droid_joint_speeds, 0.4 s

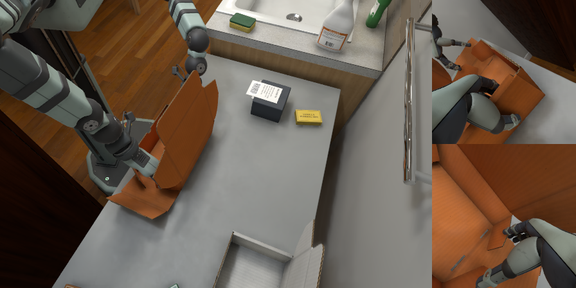R joints 136 53 -16 121 5 26 -38, 362 -411 90, -17 4 -98, 94 -28 -18, 81, tips 12 -8 104, 17 85 106, 3 88 105, -11 87 102. L joints 66 -10 87 50 53 -11 -143, 403 -171 35, -1 0 -100, 33 94 0, 33, tips 13 -18 104, 18 -64 105, 4 -64 104, -10 -62 102. Torso joints 825. Base. Camera 593 -722 773, -7 53 -84, 99 13 0

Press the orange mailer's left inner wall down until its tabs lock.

[0.09, 0.15, -0.13, 0.00, -0.21, 0.02, -0.36, 0.00, 0.000, 0.000, 0.000, 0.000, 0.000, 0.000, 0.000, 0.000, 0.000, 0.000, 0.000, 0.000, 0.00, 0.00, 0.00, 0.01, 0.00, 0.01, 0.01, 0.77, 0.000, 0.000, 0.000, 0.000, 0.000, 0.000, 0.000, 0.000, 0.000, 0.000, 0.000, 0.000, -0.002, 0.000, 0.000, 0.000]
